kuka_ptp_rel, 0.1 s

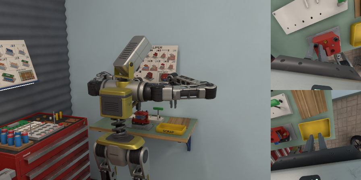R joints 91 70 -77 137 -87 96 -115, 322 -237 182, 14 0 -99, 5 -100 0, 17. L joints 94 26 -93 112 -87 87 -125, 364 49 126, 0 0 -100, -52 -86 0, 17. Torso joints 477. Base. Camera -1371 -723 651, 89 41 -20, 41 -91 -1

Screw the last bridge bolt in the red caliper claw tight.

R: PTP_REL {A1 0.02, A2 0.02, A3 0.02, A4 0.05, A5 0.03, A6 0.01, A7 0.03}
L: PTP_REL {A1 0.02, A2 -0.01, A3 -0.03, A4 0.09, A5 -0.12, A6 0.00, A7 11.91}
